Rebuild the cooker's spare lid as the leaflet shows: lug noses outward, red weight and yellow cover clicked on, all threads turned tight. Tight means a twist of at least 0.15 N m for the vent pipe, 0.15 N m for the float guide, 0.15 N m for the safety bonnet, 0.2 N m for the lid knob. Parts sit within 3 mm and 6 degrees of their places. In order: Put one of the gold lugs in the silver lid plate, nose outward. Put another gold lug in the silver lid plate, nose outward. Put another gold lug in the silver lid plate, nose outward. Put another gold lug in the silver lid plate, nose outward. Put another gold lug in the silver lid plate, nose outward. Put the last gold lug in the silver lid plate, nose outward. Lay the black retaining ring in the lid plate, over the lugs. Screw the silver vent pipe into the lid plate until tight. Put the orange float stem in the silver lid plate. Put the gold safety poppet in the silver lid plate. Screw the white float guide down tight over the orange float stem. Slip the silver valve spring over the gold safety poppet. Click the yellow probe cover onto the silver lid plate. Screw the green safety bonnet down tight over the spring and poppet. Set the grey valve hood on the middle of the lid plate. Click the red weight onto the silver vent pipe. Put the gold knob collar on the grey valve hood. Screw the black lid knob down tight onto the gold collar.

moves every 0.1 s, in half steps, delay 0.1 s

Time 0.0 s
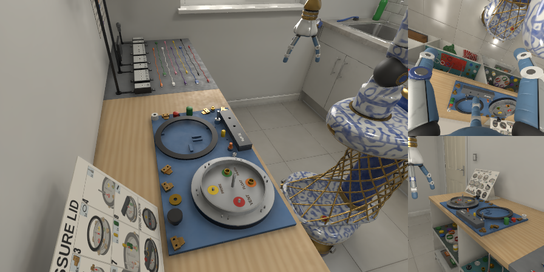C540 R607589503501600501509500400142t500418647i571541647m429541647e672502461

hold
B502500501
B507501502
B513503504
B520505506
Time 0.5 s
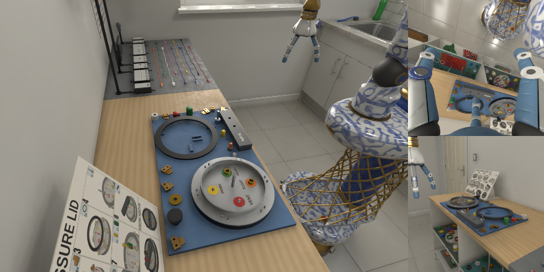C540 R605589502501600500509500400142t500418647i571541647m429541647e671502461

B526506508
B532506510
B537507512
B541509513
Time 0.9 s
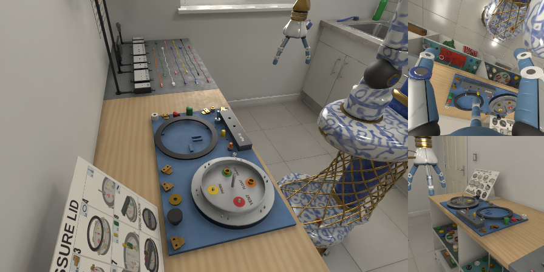C540 R592589496501600500512500401142t500418647i571541647m429541647e660502457

B544510514
B546510514
B547510515
B547510515
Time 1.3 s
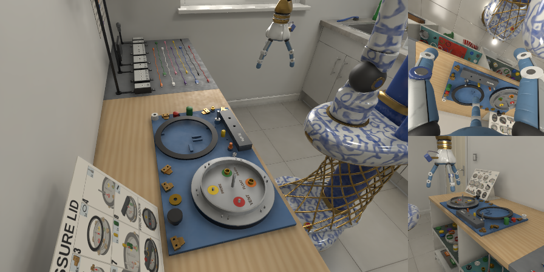C540 R571589486501600501516500401142t500418647i571541647m429541647e642502450

B546510515
B544509514
B542509513
B538508511
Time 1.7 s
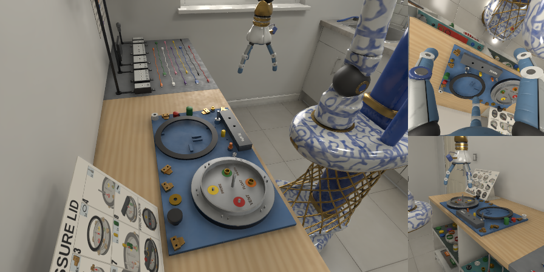C540 R551589474501600501520500402142t500418647i571541647m429541647e623502441

B533507510
B527505509
B520504507
B514503504
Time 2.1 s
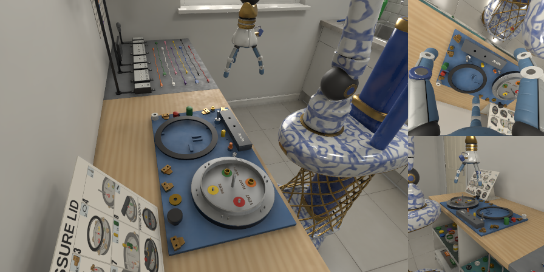C540 R538589466501600501523500403142t500418647i571541647m429541647e610502435

B507502502
hold
hold
hold
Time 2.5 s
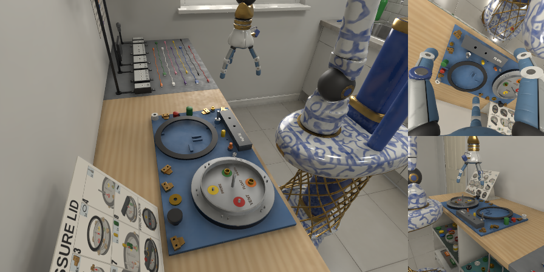C540 R535589464501600501523500403142t500418647i571541647m429541647e606502433

hold
hold
hold
Rt500498499i502501499m498501499
Rt500490495i509505495m491505495
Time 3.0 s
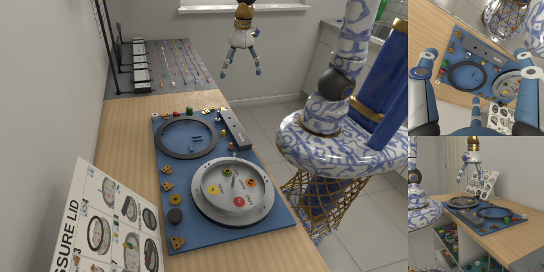C540 R535589464501600501523500403142t500418647i571541647m429541647e606502433

Rt500481488i518510489m482510489
Rt500477483i521512484m479512484
Rt500482485i517510486m483510486
hold
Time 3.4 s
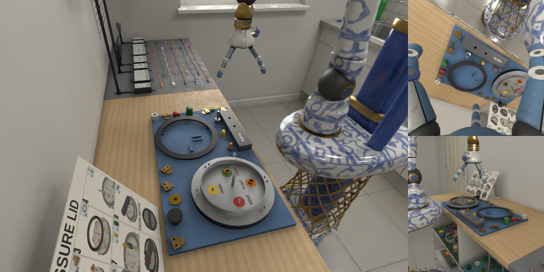C540 R535589464501600501523500403142t500397633i589551635m411551635e606502433

hold
hold
R500500498
R498500491500502500500
R495498481498506502500
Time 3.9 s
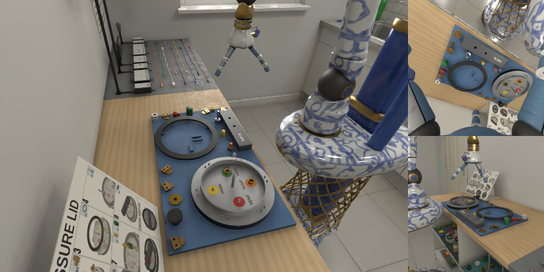C540 R535589464501600501523500403142t500391627i596555629m404555629e607502433

R491498462498512502500
R486498443500516500500
R482502421500522500500
R478504409500526500500
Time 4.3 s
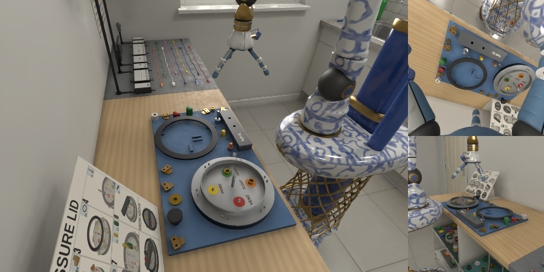C540 R533589456500600500515500401142t500391627i596555629m404555629e608502432

R476506400498528500500
R475512396498530500500
R476518398498530500500
R477522402498528500500
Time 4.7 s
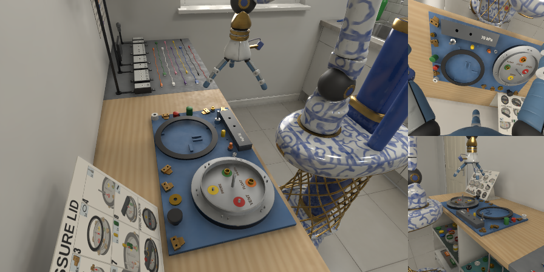C540 R529590438500600501497501400142t500391627i596555629m404555629e605502430

R479526415498524500500
R484528432498520502500
R490526455498514502500
R493522474498508500500
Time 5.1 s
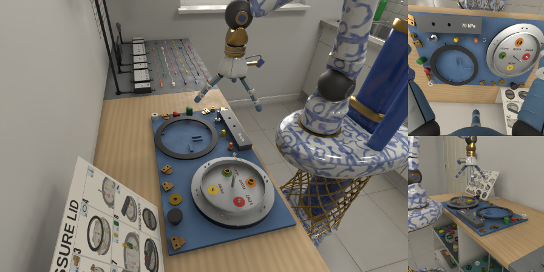C540 R524595418500600501478501403142t500391627i596555629m404555629e599503424

R496514489
hold
R502500500500500502500
hold
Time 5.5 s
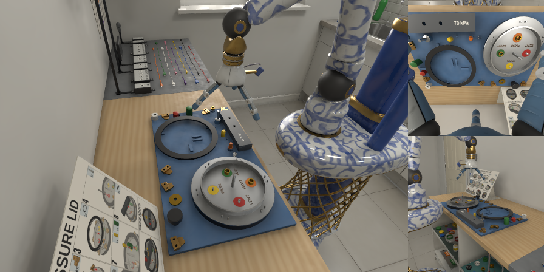C540 R523599413501600500472500404142t500391627i596555629m404555629e597503422

hold
R496504499t500503502i497498502m503498502
R494510499t500508507i492495506m508495506
R489516496500498500500t500512510i489494508m511494508
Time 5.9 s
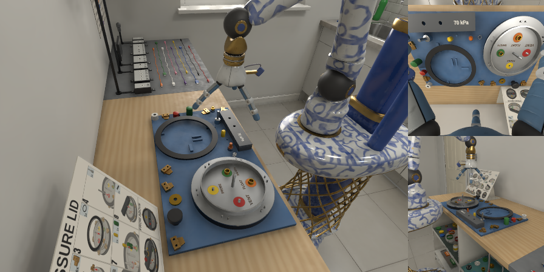C540 R523600413500600500472500404142t500391627i595555629m405555629e597503422

R485520493t500512510i489494508m511494508
R479524490500498500500t500513509i491495507m509495507
R474526487500498500500t500512508i492495506m508495506
R468528484500496500500t500511507i489494508m511494508
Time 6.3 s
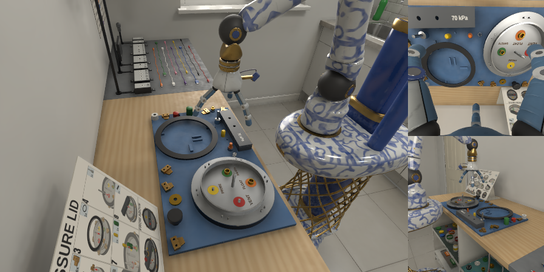C540 R520604412500600500473500404142t500406639i583548638m417548638e592505419

R462530483t500509505i489493507m511493507
R457534480500496502500t500508503i489494505m511494505
R455536479500494502500t500507501i489494502m511494502
R455536479500494502500t500505500i490494500m510494500
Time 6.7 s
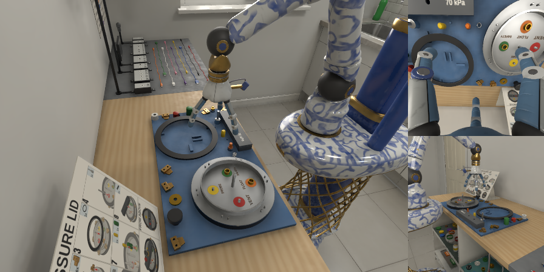C540 R512611408500600500476500403142t500418646i571541646m429541646e583509414

R455538479500496502500t500504500i491494500m509494500e453530471
R453538479500496500500t500505500i491495500m509495500
R453538477500494500500t500510500i490494500m510494500
R453540479498494502500t500510500i490495500m510495500
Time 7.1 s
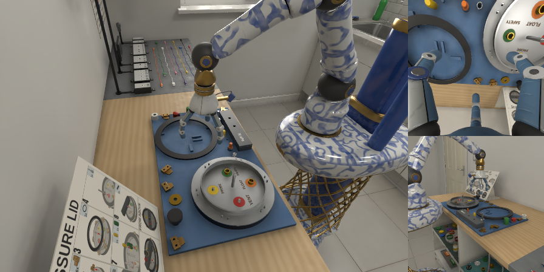C540 R502619403501600501480501402123t500425647i558533647m442533647e572516408

R455538478498494502500t500509500i490495500m510495500
R453538479500496502500t500508500i490494500m510494500
R453538477500496502500t500508500i490494500m510494500
R453538477500496502500t500509500i490494500m510494500
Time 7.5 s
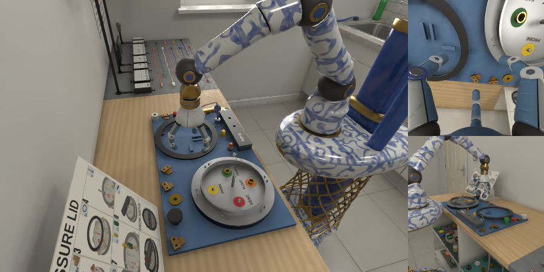C540 R491628399501600500484500401097t500438647i546527647m454527647e562524405

R455536479500494502500t500509500i490494500m510494500
R457534482t500509500i490494500m510494500
R461532483500496502500t500509500i494497500m509495500
R466530484500496502500t500510500i495497500m505497500
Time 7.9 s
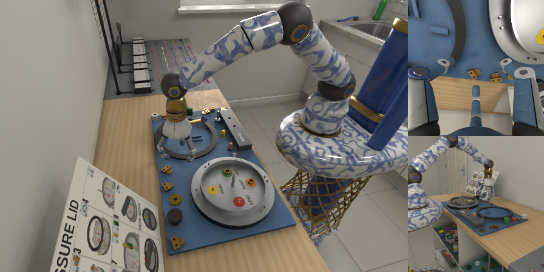C540 R482636394501600500487500401071t500449647i535520647m465520647e553534402

R472528487t500512500i496498500m503498500
R477524490498498502500t500512500
R483520493t500505499i492495498m508496498
R489516496500498502500t500502500i499499500m501500500
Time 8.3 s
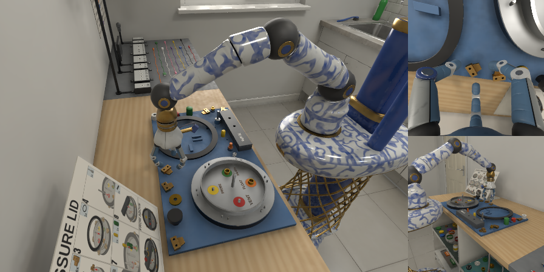C540 R475642391501600500490500401054t500462647i529517647m471517647e547543401

R492512497t500502500
R496506497t500503500
Ri502501500
hold
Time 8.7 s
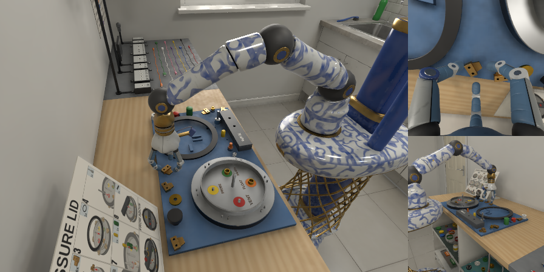C540 R473645390500600500491500400049t500466647i528516647m472516647e546545401

hold
R498504500500510500500
R498510498500518500500
R498520498500514500500
R500526500
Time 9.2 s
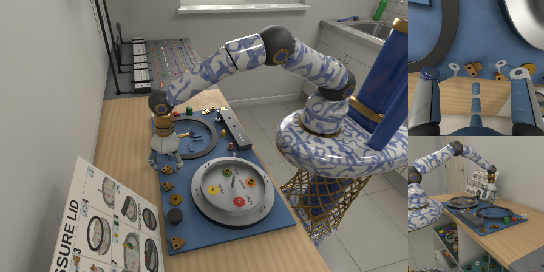C540 R473645390500600500486500401050t500467647i529516647m472517647e546546400

R500524500
R500518500
R500510500
hold
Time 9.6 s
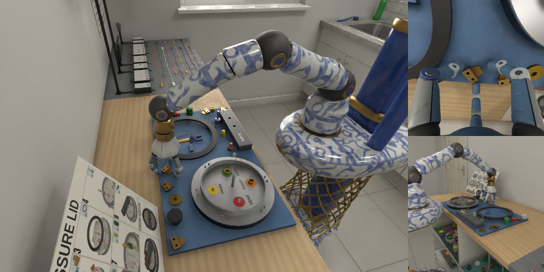C540 R473651390500600500482500402050t500467647i529516647m472517647e544549400

Rm499500500
hold
Rt500503500i498499500m502498500
Rt500508500i493496500m508495500
Rt500501500i498499500m502499500
Rt500505498i493496498m506496498
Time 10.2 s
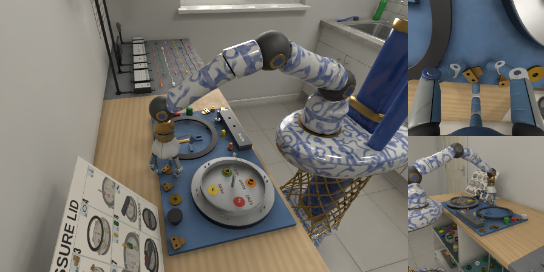C540 R473651390500600500482500402042t500471647i525515647m475514647e544549400

Rt500508497i491495496m509495496
R500492500i491495497
R502480498
R507474493500504500500t500505499i498499500m505493498
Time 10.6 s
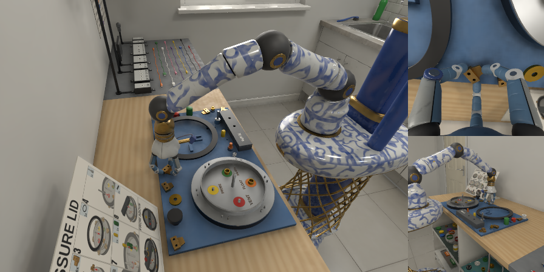C540 R473651390500600500482500402032t500474645i518510644m479514645e544549400

R515472484500510500500e517482485
R528472471500520498500e527476475
R543470455500530498500e536468468
R558472440500542500500e548462460
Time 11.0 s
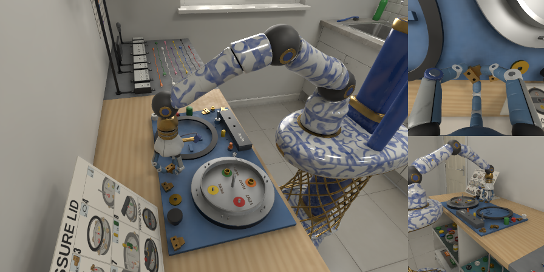C540 R476645386500600500474500403031t500473646i516509644m479514646e548544397

R568474427500550500500e555464453
R574476418500552498500
R576480417500554498500m504492498
R576484417500556498500
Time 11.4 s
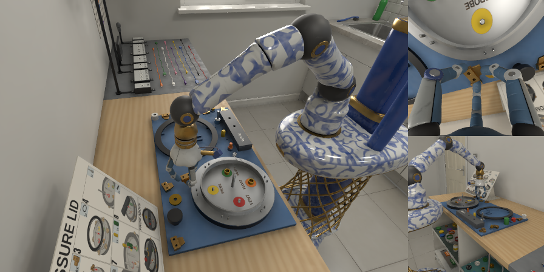C540 R492639369500600500439500421031t500473646i516509644m479514646e560536388

R578490417500554498500
R576494418498554498500
R573498422498552498500
R561500434500544498500e548504460
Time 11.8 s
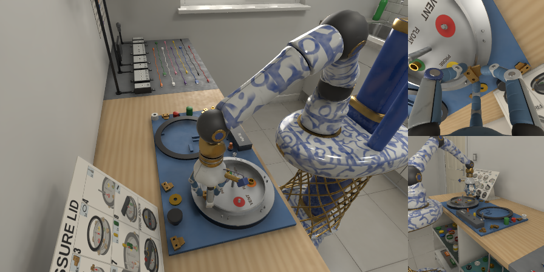C540 R509637351500600500412500452031t500473646i516509644m478513646e573532378

R549502446500536498500
R535506464500524498500
R520508479500514500500
R508506491
